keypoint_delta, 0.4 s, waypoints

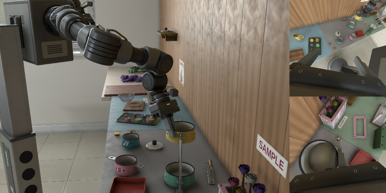R 96 438 996, 30 86 -42, -69 -11 -72, 5. L -292 127 1619, 48 78 -40, -56 -8 -83, 110. Base. Camera 659, 0 28 96, 100 2 0

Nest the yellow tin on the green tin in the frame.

R501510500494499496502501504 L500500500 B500500500
